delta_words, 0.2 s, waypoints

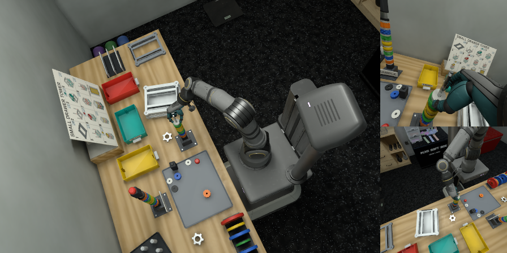R -265 1252 543, -1 91 -41, -100 0 2, 14, tips 13 20 104, 13 58 105, 5 37 57. Base. Camera 2268, -15 92 37, 99 16 0

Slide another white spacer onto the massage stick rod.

R down 1 tipaway 0 close 14t500503500i500497500m500500500 B500500500
